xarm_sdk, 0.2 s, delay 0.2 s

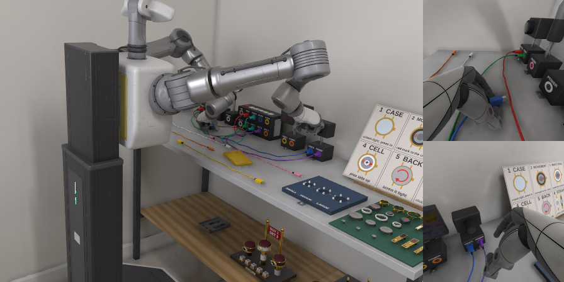R 646 -279 146, 40 42 -81, 72 -70 0, 22, tips 15 24 122, 17 77 124, 7 47 80, -11 44 71. L 626 274 4, 56 15 -81, 27 -96 0, 7, tips 17 -34 122, 18 -67 124, 7 -47 80, -11 -44 71. Base. Camera -718 -1358 655, 60 73 -32, 78 -62 6
right.set_servo_cartesian([646.2, -279.4, 146.4, -179.7, -35.6, 45.5])
right.set_gripper_position(182)
right.move_thumb(15.3, 23.8, 122.1)
right.move_index(17.0, 77.2, 123.6)
right.move_middle(7.1, 47.2, 80.0)
right.move_ring(-10.8, 43.7, 71.1)
left.set_servo_cartesian([626.3, 274.1, 4.1, 179.8, -35.6, 15.7])
left.set_gripper_position(56)
left.move_thumb(16.9, -33.9, 122.1)
left.move_index(18.5, -66.9, 123.7)
left.move_middle(6.7, -46.9, 79.9)
left.move_ring(-10.7, -43.5, 71.2)
base.move(0.0, 0.0, 0.0)

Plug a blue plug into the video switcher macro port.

right.set_servo_cartesian([646.4, -279.7, 146.2, -179.7, -35.6, 45.5])
right.set_gripper_position(179)
right.move_thumb(15.4, 23.7, 122.1)
right.move_middle(7.1, 46.9, 79.5)
right.move_ring(-10.8, 43.8, 71.2)
left.set_servo_cartesian([626.5, 274.3, 3.5, 179.8, -35.6, 15.7])
left.set_gripper_position(3)
left.move_thumb(18.1, -39.0, 122.0)
left.move_index(19.4, -60.5, 123.5)
left.move_middle(5.9, -47.1, 80.3)
left.move_ring(-10.7, -43.5, 71.3)
base.move(0.0, 0.1, 0.0)
